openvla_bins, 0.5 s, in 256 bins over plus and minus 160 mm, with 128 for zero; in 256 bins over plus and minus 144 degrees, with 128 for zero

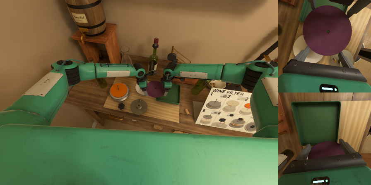R 194 -29 821, 1 52 85, -5 85 -52, 101. L 58 -32 827, 31 52 80, -4 85 -53, 101. Base. Head 3 58. Camera 800, 0 -52 -85

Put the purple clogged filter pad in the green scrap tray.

204 142 151 128 131 134 232 205 132 158 128 131 134 231 128 128 128 128 128
